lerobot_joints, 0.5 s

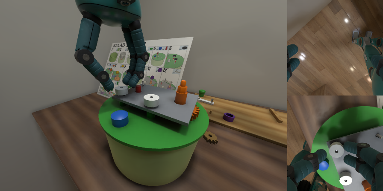R joints 98 40 -66 109 97 -95 152, 378 -21 168, -1 1 -100, 46 -89 -1, 25, tips 0 -22 145, 12 21 146, -12 21 146. L joints 90 128 -55 127 -56 101 -63, 233 419 302, 1 0 -100, -1 -100 0, 112, tips 0 65 146, 12 -64 147, -12 -64 147. Torso joints 478. Base. Head -14 24. Camera 198 -22 215, 89 -22 -41, -24 -97 0
{"right_j1.pos": 97.5, "right_j2.pos": 40.4, "right_j3.pos": -66.1, "right_j4.pos": 108.5, "right_j5.pos": 97.0, "right_j6.pos": -95.2, "right_j7.pos": 151.7, "right_grip.pos": 20, "right_thumb_x.pos": 0.0, "right_thumb_y.pos": -21.7, "right_thumb_z.pos": 145.1, "right_index_x.pos": 11.5, "right_index_y.pos": 20.6, "right_index_z.pos": 146.1, "right_middle_x.pos": -11.5, "right_middle_y.pos": 20.6, "right_middle_z.pos": 146.4, "left_j1.pos": 90.3, "left_j2.pos": 127.7, "left_j3.pos": -55.4, "left_j4.pos": 126.6, "left_j5.pos": -55.8, "left_j6.pos": 100.9, "left_j7.pos": -63.3, "left_grip.pos": 89, "left_thumb_x.pos": 0.0, "left_thumb_y.pos": 65.5, "left_thumb_z.pos": 145.8, "left_index_x.pos": 11.5, "left_index_y.pos": -63.9, "left_index_z.pos": 146.9, "left_middle_x.pos": -11.5, "left_middle_y.pos": -64.1, "left_middle_z.pos": 146.8, "t1.pos": 477.6, "forward.pos": 0.0, "left.pos": 0.0, "turn_left.pos": 0.0, "pan.pos": -14.0, "tilt.pos": 24.1}

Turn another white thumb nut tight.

{"right_j1.pos": 95.9, "right_j2.pos": 39.5, "right_j3.pos": -63.9, "right_j4.pos": 108.9, "right_j5.pos": 95.7, "right_j6.pos": -97.0, "right_j7.pos": 88.3, "right_grip.pos": 20, "right_thumb_x.pos": 0.0, "right_thumb_y.pos": -21.2, "right_thumb_z.pos": 145.0, "right_index_x.pos": 11.5, "right_index_y.pos": 20.0, "right_index_z.pos": 146.0, "right_middle_x.pos": -11.5, "right_middle_y.pos": 20.0, "right_middle_z.pos": 146.3, "left_j1.pos": 90.3, "left_j2.pos": 127.7, "left_j3.pos": -55.5, "left_j4.pos": 126.6, "left_j5.pos": -55.8, "left_j6.pos": 100.9, "left_j7.pos": -63.4, "left_grip.pos": 89, "left_thumb_x.pos": 0.0, "left_thumb_y.pos": 66.4, "left_thumb_z.pos": 146.0, "left_index_x.pos": 11.5, "left_index_y.pos": -64.3, "left_index_z.pos": 147.1, "left_middle_x.pos": -11.5, "left_middle_y.pos": -64.5, "left_middle_z.pos": 146.9, "t1.pos": 477.5, "forward.pos": -0.1, "left.pos": 0.0, "turn_left.pos": 0.0, "pan.pos": -14.0, "tilt.pos": 24.1}
